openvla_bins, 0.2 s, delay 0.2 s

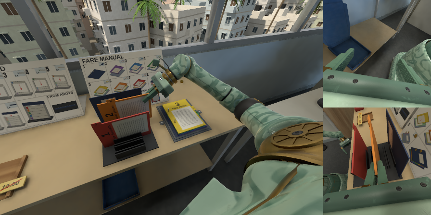R -71 -38 531, -76 62 18, -35 -64 69, 5. L -355 514 456, 55 -12 83, 78 42 -46, 110. Base. Head -37 43. Camera 1302, 0 -73 -69

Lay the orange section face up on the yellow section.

168 113 135 117 131 136 0 128 128 128 128 128 128 255 128 128 128 128 128
